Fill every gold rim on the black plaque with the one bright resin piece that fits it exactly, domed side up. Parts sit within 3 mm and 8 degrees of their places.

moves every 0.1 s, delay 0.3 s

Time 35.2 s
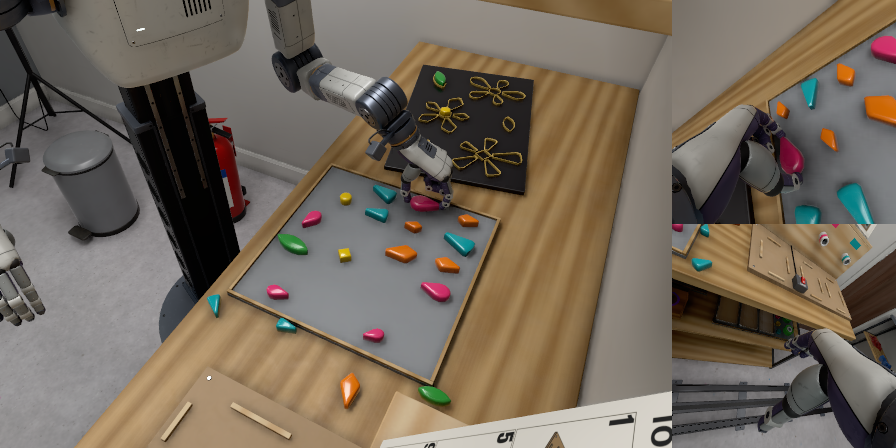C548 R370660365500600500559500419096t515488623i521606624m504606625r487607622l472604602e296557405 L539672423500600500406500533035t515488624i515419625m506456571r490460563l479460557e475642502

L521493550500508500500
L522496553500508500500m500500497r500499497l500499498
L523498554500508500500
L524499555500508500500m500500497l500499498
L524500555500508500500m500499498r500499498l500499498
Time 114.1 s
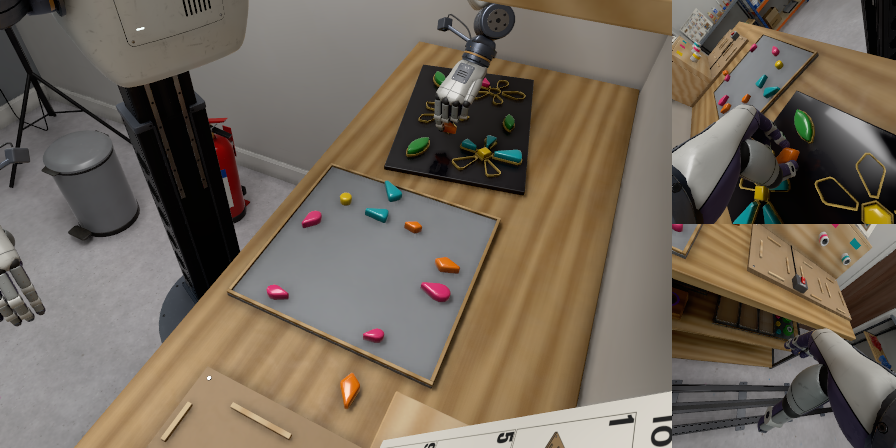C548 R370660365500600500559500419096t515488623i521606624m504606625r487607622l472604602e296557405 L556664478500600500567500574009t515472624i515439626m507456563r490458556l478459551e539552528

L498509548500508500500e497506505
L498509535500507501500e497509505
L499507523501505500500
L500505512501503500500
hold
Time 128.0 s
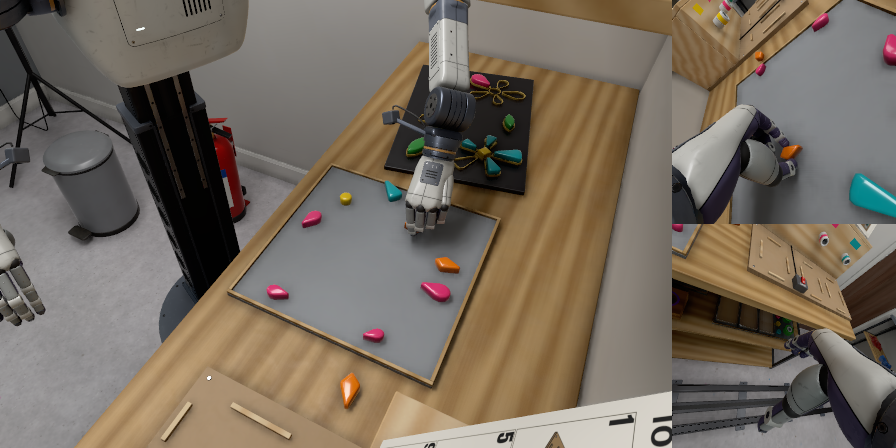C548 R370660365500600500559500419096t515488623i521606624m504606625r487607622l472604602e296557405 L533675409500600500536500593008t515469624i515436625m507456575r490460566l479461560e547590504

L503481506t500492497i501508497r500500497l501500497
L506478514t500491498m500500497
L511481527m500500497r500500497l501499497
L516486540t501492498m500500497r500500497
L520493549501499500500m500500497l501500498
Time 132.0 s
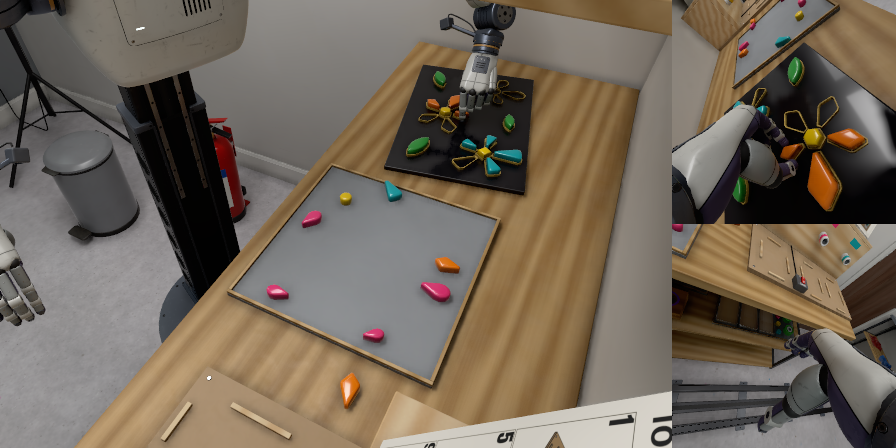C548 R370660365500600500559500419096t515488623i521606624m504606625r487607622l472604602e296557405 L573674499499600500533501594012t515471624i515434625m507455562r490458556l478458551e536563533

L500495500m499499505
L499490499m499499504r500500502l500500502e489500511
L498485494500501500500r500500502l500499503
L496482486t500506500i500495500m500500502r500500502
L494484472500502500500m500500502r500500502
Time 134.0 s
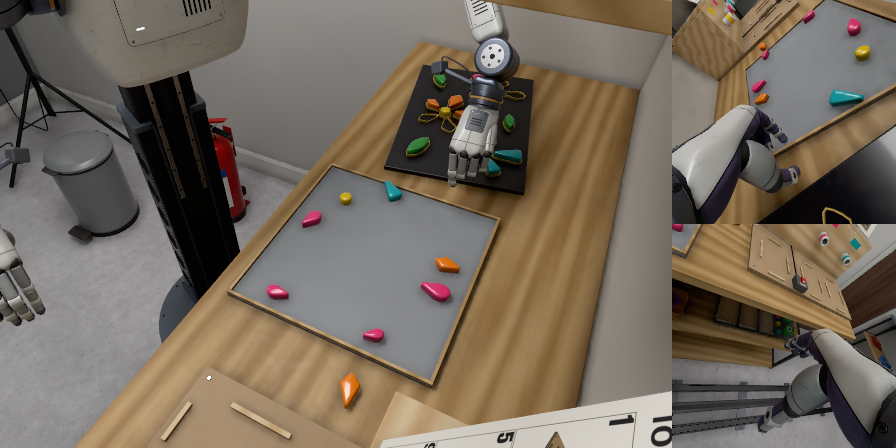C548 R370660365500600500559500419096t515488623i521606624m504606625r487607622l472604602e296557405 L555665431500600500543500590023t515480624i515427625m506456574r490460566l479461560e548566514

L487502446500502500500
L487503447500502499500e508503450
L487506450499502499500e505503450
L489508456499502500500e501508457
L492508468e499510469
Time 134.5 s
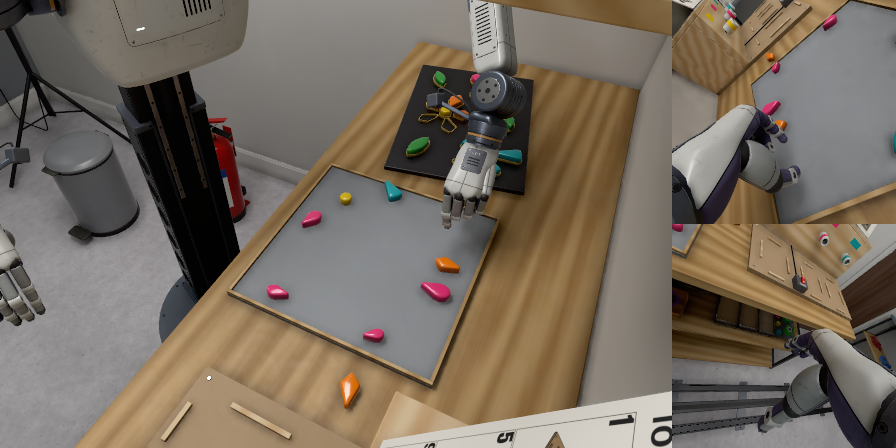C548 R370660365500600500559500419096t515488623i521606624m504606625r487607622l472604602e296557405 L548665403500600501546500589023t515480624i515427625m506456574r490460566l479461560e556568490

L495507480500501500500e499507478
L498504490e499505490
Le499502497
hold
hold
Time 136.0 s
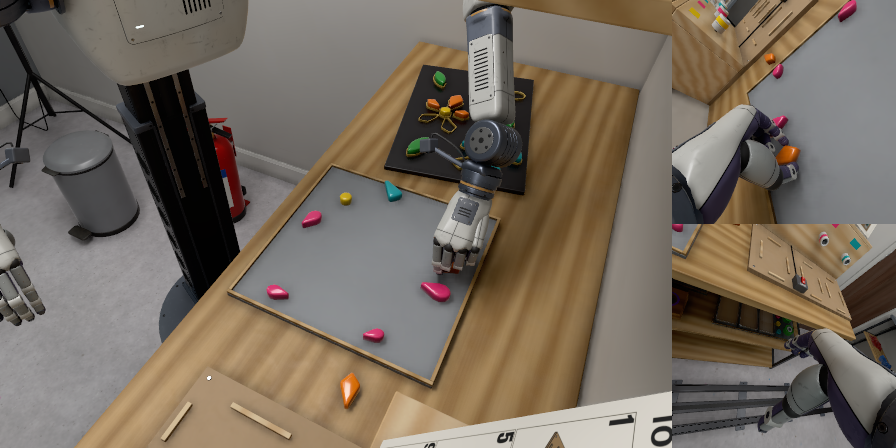C548 R370660365500600500559500419096t515488623i521606624m504606625r487607622l472604602e296557405 L543674386500600500550500587014t515474624i516433626m506456574r490460566l479461560e555576469

L500488502t501491498i501508497m500500497r500500497l500500497
L500481507500499500500l501500497
L501478516500498500500m500500497r500500497e504480518
L502481531500496500500m500500497r500500497l501499497e503479531
L502487544500495500500t500492498m500500497e500484545
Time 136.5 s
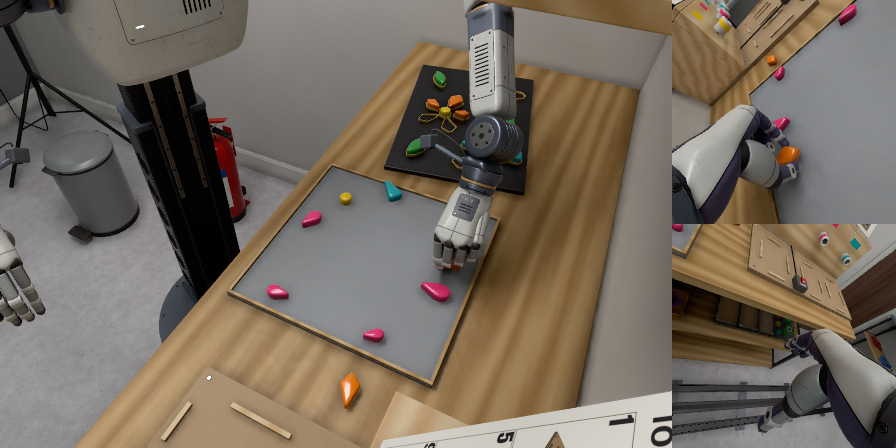C548 R370660365500600500559500419096t515488623i521606624m504606625r487607622l472604602e296557405 L543672386500600500549500587012t515473624i515436625m506456572r490460564l479461558e555574470

L502492553500494500500m500500497r500500497e495493556
L502496558500494501500m500500497r500500497l500500498e489501563
L503498559500493501500
L503500560501492500500i501508498m500500497r500499497l500500498
L502500559500491500500
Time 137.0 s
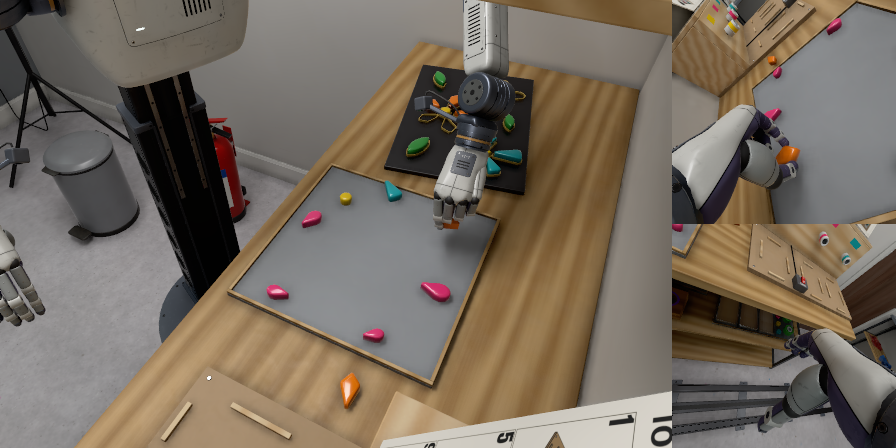C548 R370660365500600500559500419096t515488623i521606624m504606625r487607622l472604602e296557405 L544664406500600500542500591012t515473624i516436625m506456568r490460560l479460555e556566488

L502500560500491500500m500500497l500499498
L503500560500490500500
L503500560501489500500m500499498r500499499
L503500560501488501500
L503500559500487501500
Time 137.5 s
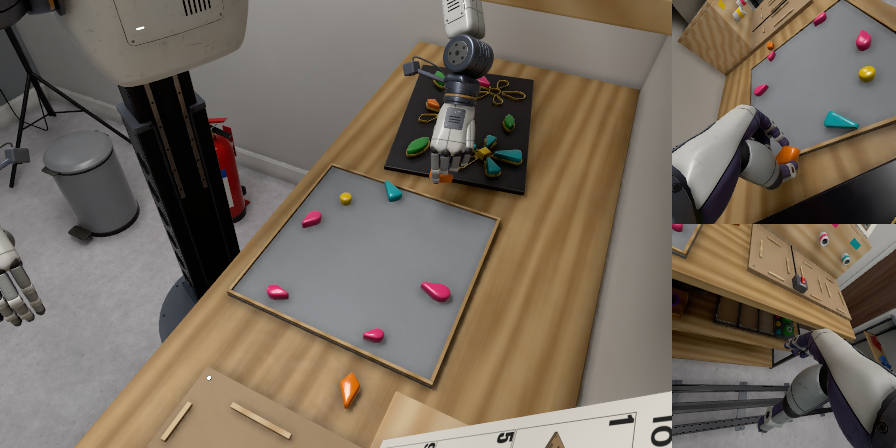C548 R370660365500600500559500419096t515488623i521606624m504606625r487607622l472604602e296557405 L546664437500600500528500596012t515473624i516436625m506456564r490459557l479460552e546565519

L503501559500487500500t501492498r499499499l500499499
L503501560500486500500
L503502560501485500500
L503504558501484500500
L502507554500484500500
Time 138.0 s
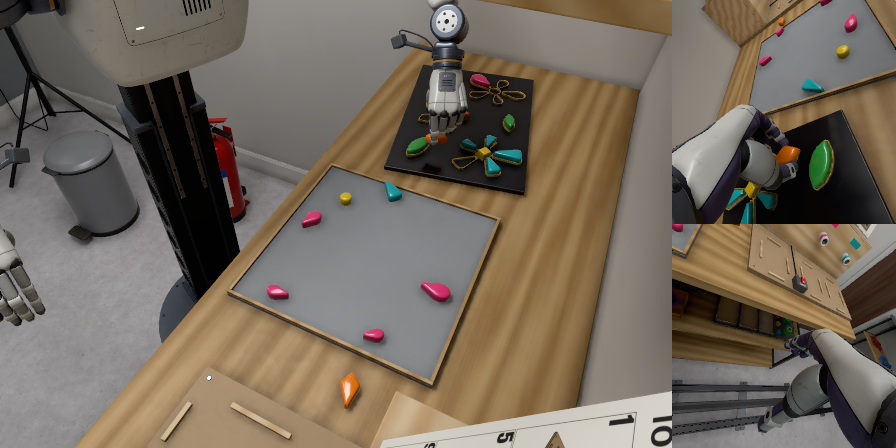C548 R370660365500600500559500419096t515488623i521606624m504606625r487607622l472604602e296557405 L548664467500600500506500600012t515472624i516436625m506455563r490458556l478459551e528560541

L502508548500483500500
L501509536500485500500e467509513
L501508524501488500500e478507508
L501505512501493500500e490504503
Le497501501
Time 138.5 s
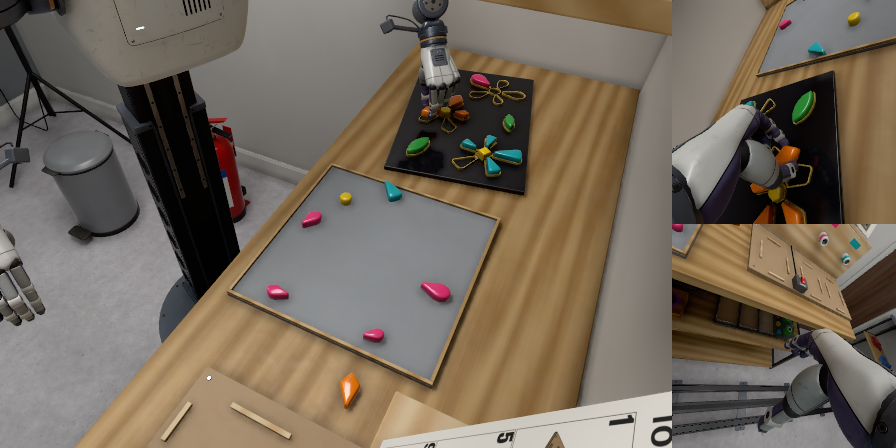C548 R370660365500600500559500419096t515488623i521606624m504606625r487607622l472604602e296557405 L550666495500600500477500597012t515472624i516436625m506455563r490457556l478458550e505561555

hold
hold
hold
L500505498502501501500
L500509497503502501500
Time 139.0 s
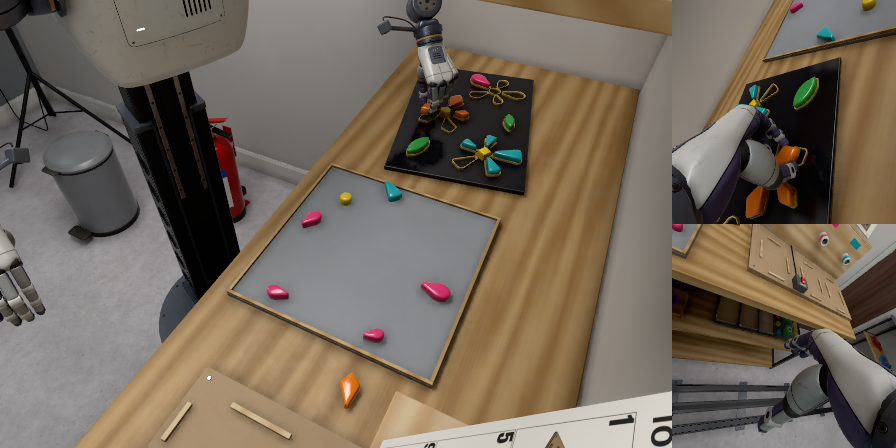C548 R370660365500600500559500419096t515488623i521606624m504606625r487607622l472604602e296557405 L550668499500600500469500595012t515472624i516436625m506455563r490457556l478458550e499563558

L500510498
L501507499501500500500e508500497
L500506500
L499505500
L499504500
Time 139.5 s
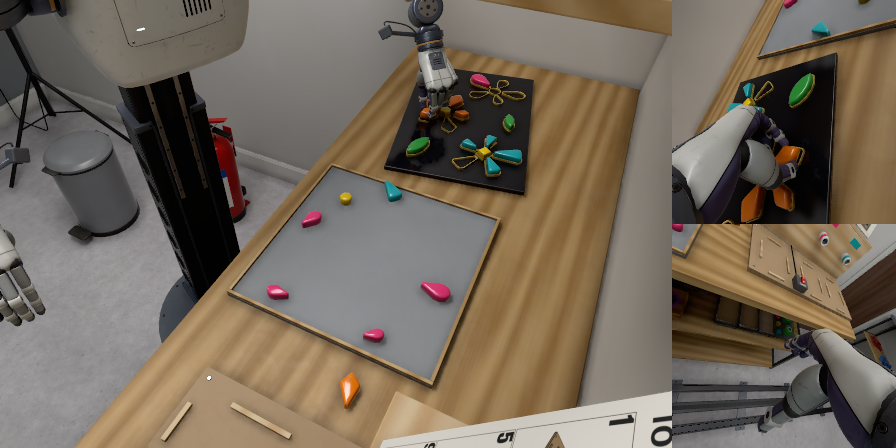C548 R370660365500600500559500419096t515488623i521606624m504606625r487607622l472604602e296557405 L550671498499600503470497595012t515472624i516436625m506455563r490457556l478458550e503563556

L499502500t501494499i501506499
L499501500t500498500i500502500
Lt500501500i500499500
Lt500503500i500497500
Lt500504500i500496500
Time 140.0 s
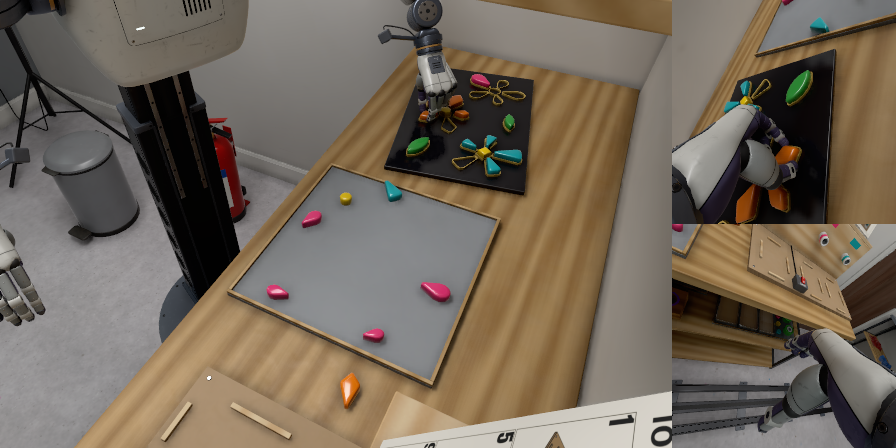C548 R370660365500600500559500419096t515488623i521606624m504606625r487607622l472604602e296557405 L550673498499600504470496595012t515473624i516435625m506455563r490457556l478458550e504564556

hold
Lt500501500
Lt500501500i500498500m500501505r500500503l500502504
Lm500501506r500501504l500501503
L500495500m500500506r500502507l501502506
L500490499500501500500i500499500m500500506r500501504l501501503
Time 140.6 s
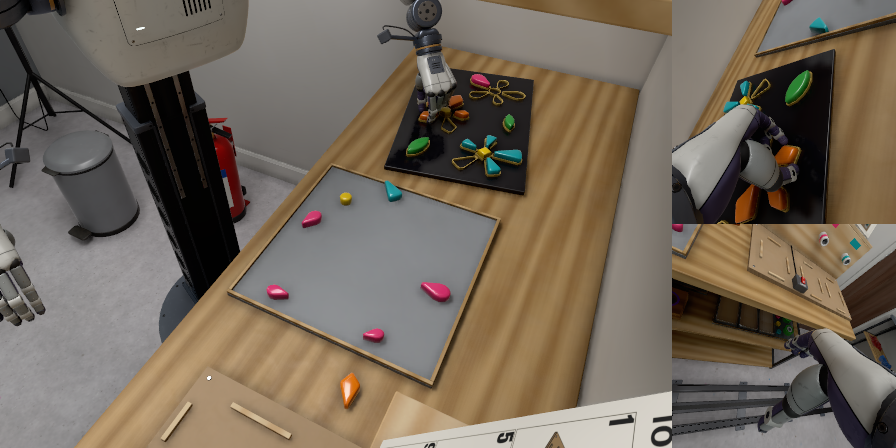C548 R370660365500600500559500419096t515488623i521606624m504606625r487607622l472604602e296557405 L550673498499600504470496595019t515477624i515431625m506455563r490457556l478458551e504564556

L498485493499505500500m500500505r500500504
L496483485499510500500t501506500i500494500m500501504r500500502l500500502
L493485472499514500500m500500502r500500502
L490490459499517500500t500505500m500500502r500500502
L488494451500518500500r500500502l501500502
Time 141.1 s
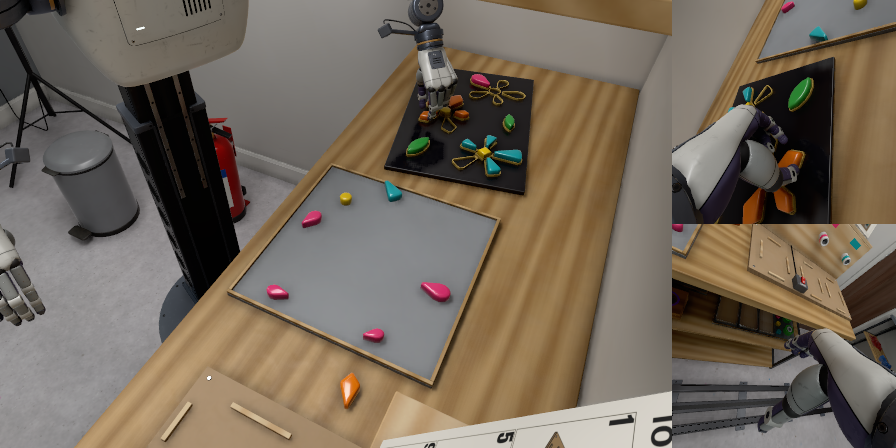C548 R370660365500600500559500419096t515488623i521606624m504606625r487607622l472604602e296557405 L549669497499600503474497597020t515477624i515429625m507456572r490459563l478461556e503562556

L487497447500518500500
L486499445499517500500r500501501
L485499445499517501500
L485499445499517501500
L486500445499518500500
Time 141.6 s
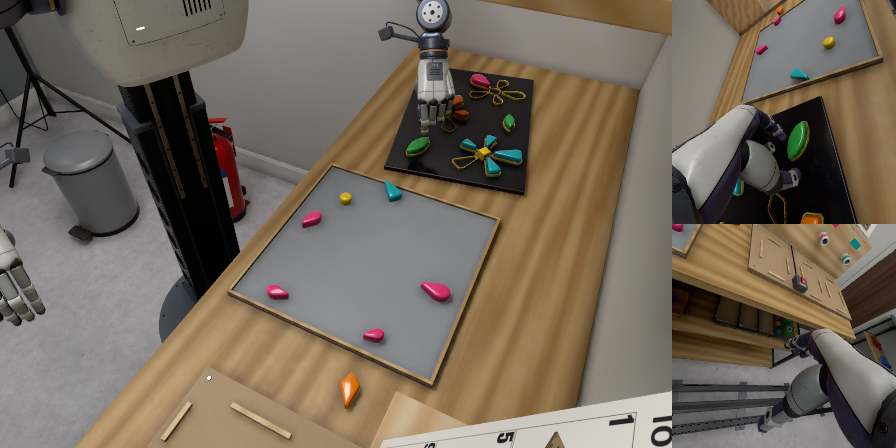C548 R370660365500600500559500419096t515488623i521606624m504606625r487607622l472604602e296557405 L543665474500600502504498600028t515483624i515423625m507456575r490459566l479461559e517558549

L486500444499518500500
L486500445499517500500
L486500445499517500500
L486500445499518500500
L487499445499518500500
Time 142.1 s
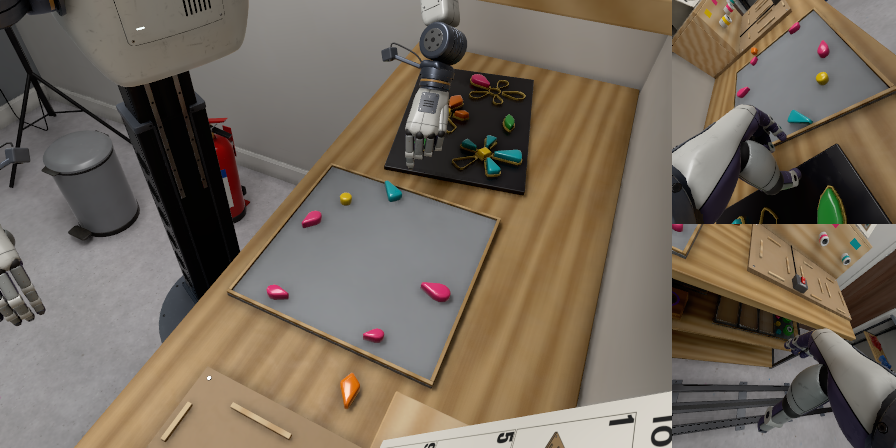C548 R370660365500600500559500419096t515488623i521606624m504606625r487607622l472604602e296557405 L535665446500600501535499594028t515483624i515423625m507456575r490460566l479461559e538562530

L486499445500517501500
L486500446500517500500
L486500445500518500500e515509439
L486500445500518500500
L487499445500517500500
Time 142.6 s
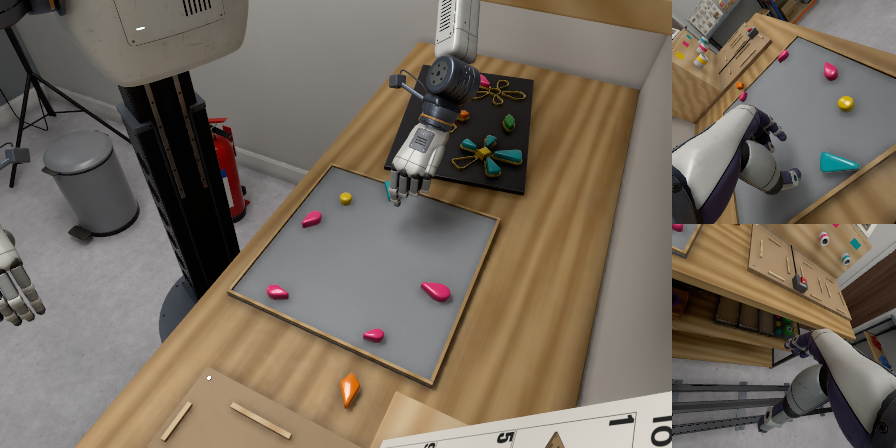C548 R370660365500600500559500419096t515488623i521606624m504606625r487607622l472604602e296557405 L528665418500600500562500579028t515483624i515423625m507456575r490460566l479461559e552569504

L486500445499517500500
L486500446499517500500e495512439
L486500446500518500500
L486500445500518499500
L486502445500517500500
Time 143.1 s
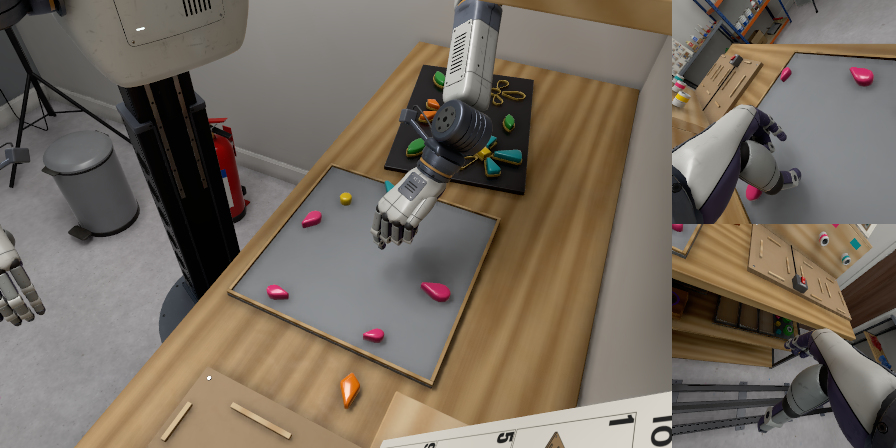C548 R370660365500600500559500419096t515488623i521606624m504606625r487607622l472604602e296557405 L520665390500600500583500555028t515483624i515423625m507456575r490460566l479461559e556576473

L486504446500517500500
L487506450499517500500e467512440
L489508456499517499500e463511445
L493507467500514499500
L494507478500511499500
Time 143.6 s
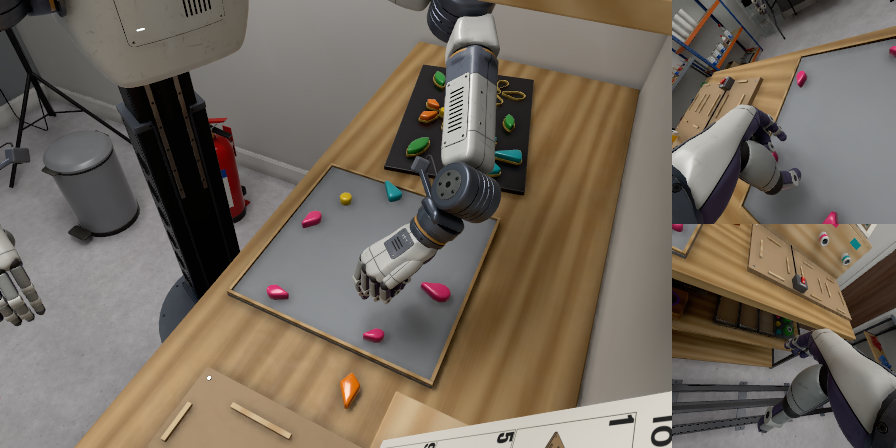C548 R370660365500600500559500419096t515488623i521606624m504606625r487607622l472604602e296557405 L512666362499600501596500526028t515483624i515423625m507456575r490460566l479461559e546583441

L498504490500506499500
hold
hold
L501500500
L501500500500500500500
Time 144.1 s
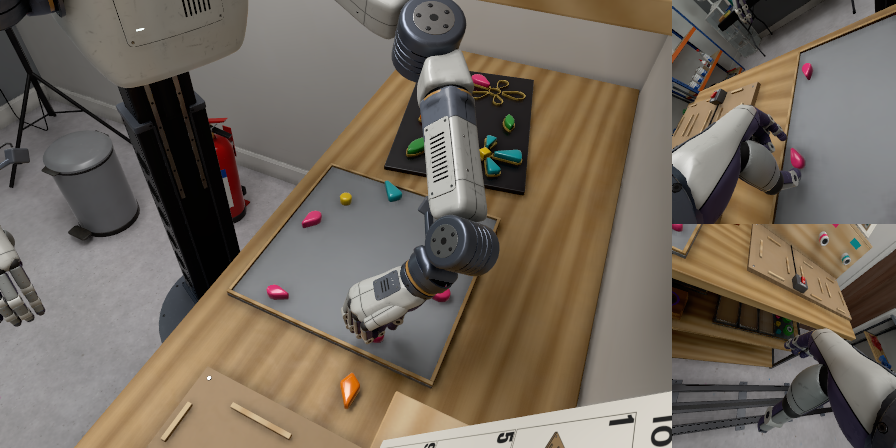C548 R370660365500600500559500419096t515488623i521606624m504606625r487607622l472604602e296557405 L509669350500600501600500507028t515483624i515423625m507456575r490460566l479461559e530588421

hold
hold
L499507500
L499513500t500495500i500505500
L499514500
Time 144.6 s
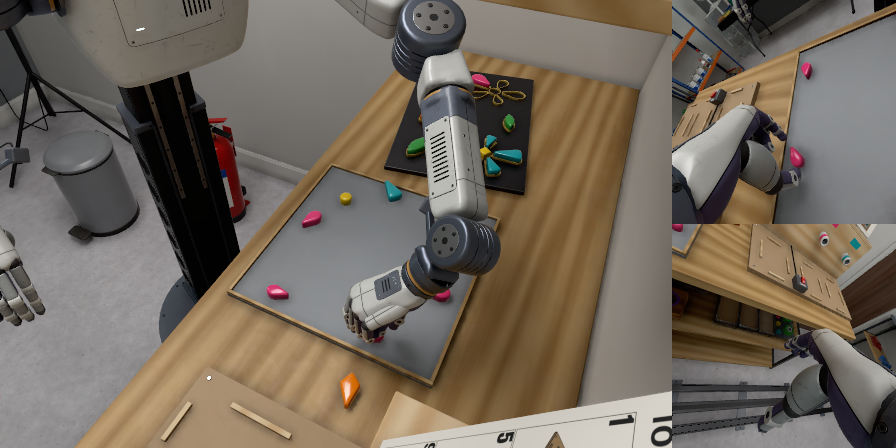C548 R370660365500600500559500419096t515488623i521606624m504606625r487607622l472604602e296557405 L509669350500600500600500507028t515483624i515423625m507456575r490460566l479461559e530588421

L500511500i500505500
L500507500t500496500i500505500
Lt500497500i500505500
L500501500t500497500i500505500
Lt500499500i500502500
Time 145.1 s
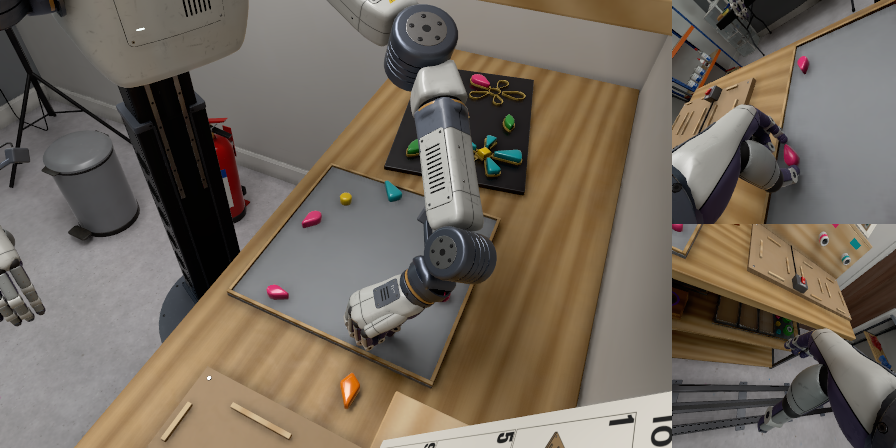C548 R370660365500600500559500419096t515488623i521606624m504606625r487607622l472604602e296557405 L509674350500600501600500507021t515479624i515428625m507456575r490460566l479461559e527591420

Lt500495499i500505499m500500498r500500499l500500499
L500500500t501491498i501508498m500500497r500500497l500500497
L501494500l501500497
L501488501t501491498i501509498m500500497r500500497
L503481505500495500500m500500497r500500497l501499498
L506479511500489500500m500500497l500500498e529482526
L513481523499484500500m500500497r500500497l500500498e538480539
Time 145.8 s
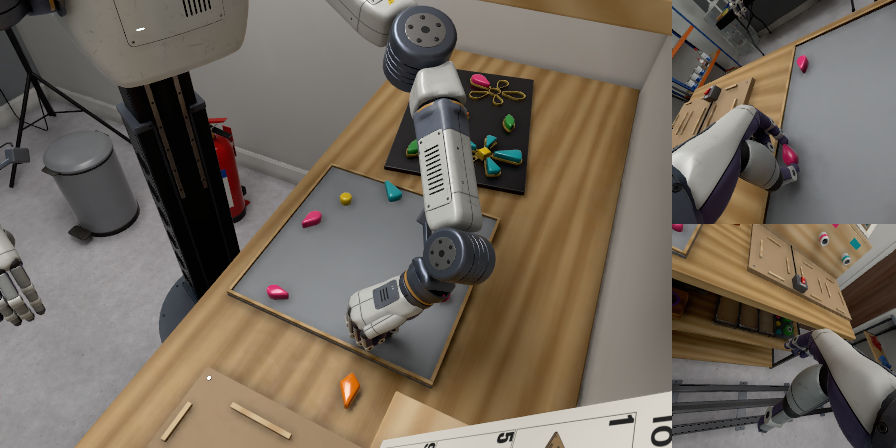C548 R370660365500600500559500419096t515488623i521606624m504606625r487607622l472604602e296557405 L509674350500600501600500507017t515476624i515432625m507456572r490460564l479461557e527592420

L516487533500482501500m500500497r500499497l500500498e537483548
L519492540500480501500e534486553
L521496542500480501500t500491499m500500497r500499497l500499498e529487555
L521498542500480500500e524487556
L521499541500480500500m500500497r500499498l500499498e518489552
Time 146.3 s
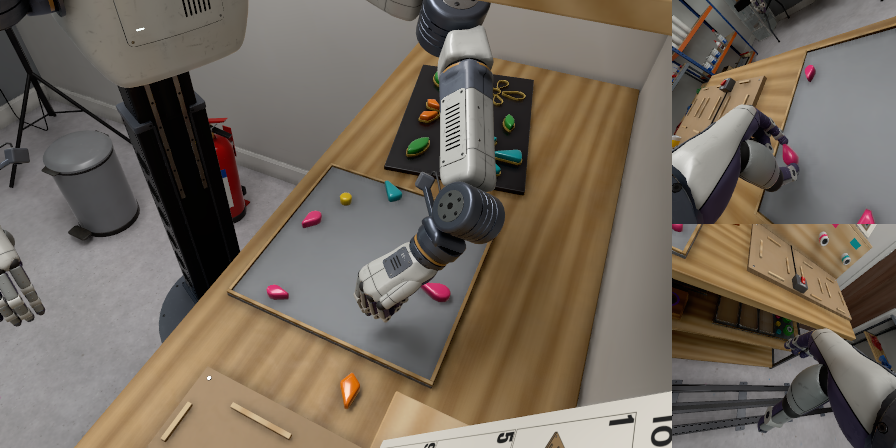C548 R370660365500600500559500419096t515488623i521606624m504606625r487607622l472604602e296557405 L513665358500600500596500527017t515476624i515432625m507456568r490460560l479460554e542583434

L521499541500480500500e514488551
L521501542500480501500e510489550
L520500541500480501500m500499499r500499499l500499499e507487548
L520500539500481500500e503489546
L519500538500481500500e501488544
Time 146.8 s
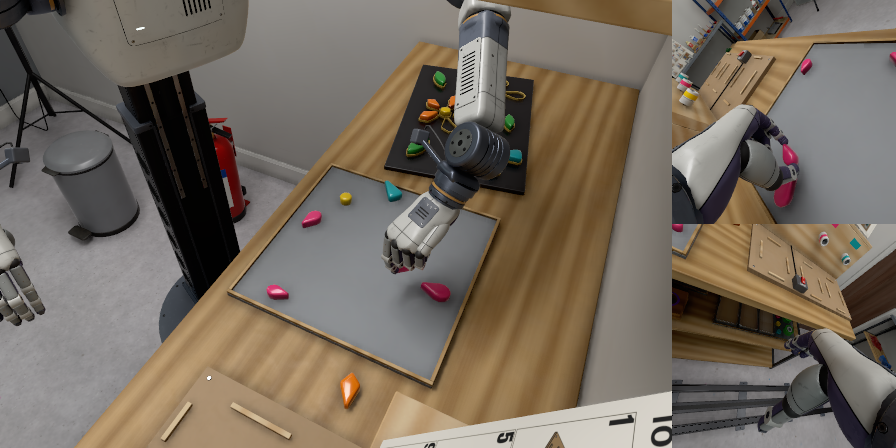C548 R370660365500600500559500419096t515488623i521606624m504606625r487607622l472604602e296557405 L524664379500600500581500559017t515476625i515432625m507456564r490459557l478459551e554577462

L519500538500480500500e498490543
L519500537500480500500e496489542
L519500537501481500500
L518500537501481500500
L518500536500480500500
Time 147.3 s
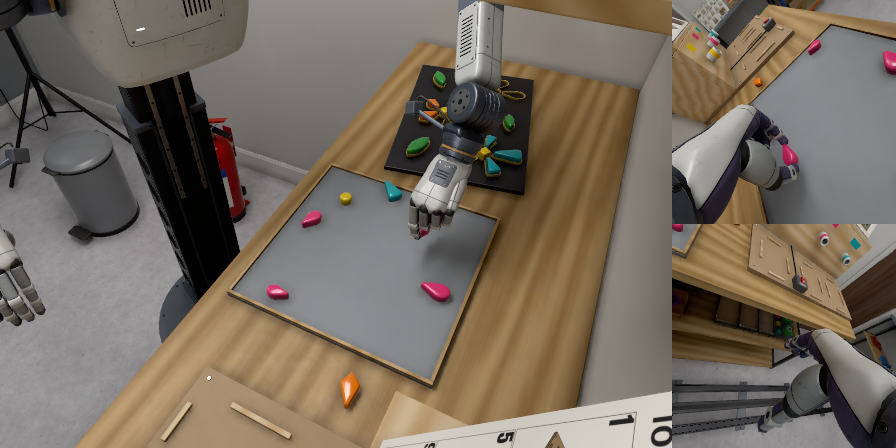C548 R370660365500600500559500419096t515488623i521606624m504606625r487607622l472604602e296557405 L535664399500600500555500583018t515476625i515432625m507455563r490458556l478458551e556571486

L517500535500480500500
L518500534500480500500
L518500534500480500500
L517500533500480500500
L516500533500480500500
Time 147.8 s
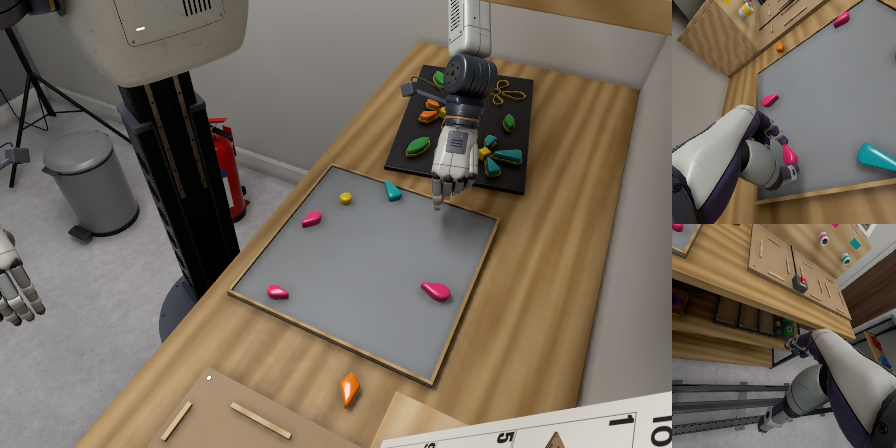C548 R370660365500600500559500419096t515488623i521606624m504606625r487607622l472604602e296557405 L545664418500600500523500597018t515476625i515432625m507455563r490458556l478458551e552566506

L516500532500480500500
L516500532501480500500
L516500531501480500500
L516500531500480500500
L515500530500480500500
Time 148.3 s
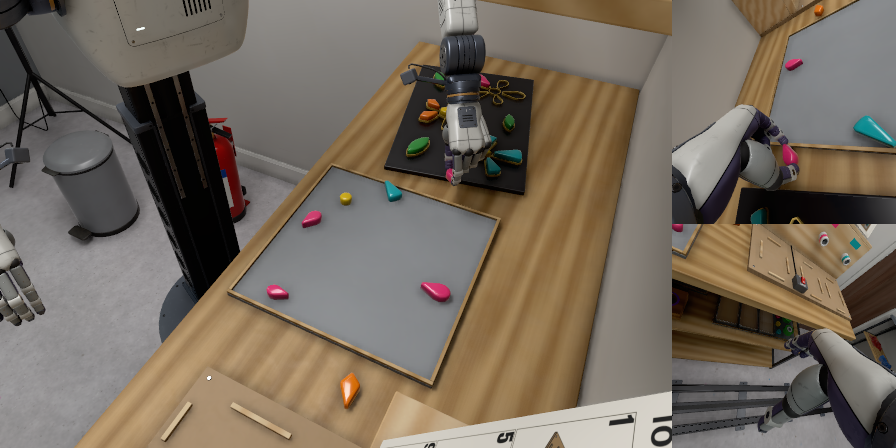C548 R370660365500600500559500419096t515488623i521606624m504606625r487607622l472604602e296557405 L554664435500600500488500599018t515476625i515432625m507455563r490458556l478458551e544564522

L515500529500480500500
L515500529500480500500
L515500528500480500500e487499514
L514500528501480500500e488497512
L514500527501480500500e489498510
